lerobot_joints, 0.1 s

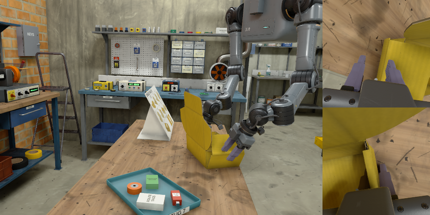R joints -1 -9 -37 63 38 -48 12, 396 -33 26, 35 -10 -93, -16 -99 5, 16. L joints 3 8 25 71 -70 -51 37, 431 289 97, 25 -43 -86, -12 -90 42, 42. Torso joints 713. Base. Camera 1067 1103 482, -37 -91 -20, -93 38 3
{"right_j1.pos": -0.7, "right_j2.pos": -8.9, "right_j3.pos": -36.6, "right_j4.pos": 63.3, "right_j5.pos": 37.6, "right_j6.pos": -47.8, "right_j7.pos": 12.1, "right_grip.pos": 17, "left_j1.pos": 2.8, "left_j2.pos": 8.1, "left_j3.pos": 25.2, "left_j4.pos": 71.2, "left_j5.pos": -69.9, "left_j6.pos": -51.0, "left_j7.pos": 36.6, "left_grip.pos": 45, "t1.pos": 712.9, "forward.pos": 0.0, "left.pos": 0.0, "turn_left.pos": 0.0}

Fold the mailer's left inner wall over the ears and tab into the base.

{"right_j1.pos": -0.8, "right_j2.pos": -8.9, "right_j3.pos": -36.9, "right_j4.pos": 61.9, "right_j5.pos": 37.2, "right_j6.pos": -45.6, "right_j7.pos": 13.0, "right_grip.pos": 14, "left_j1.pos": 1.0, "left_j2.pos": 5.6, "left_j3.pos": 27.3, "left_j4.pos": 73.0, "left_j5.pos": -71.8, "left_j6.pos": -47.2, "left_j7.pos": 37.6, "left_grip.pos": 45, "t1.pos": 712.2, "forward.pos": 0.0, "left.pos": 0.2, "turn_left.pos": 0.0}
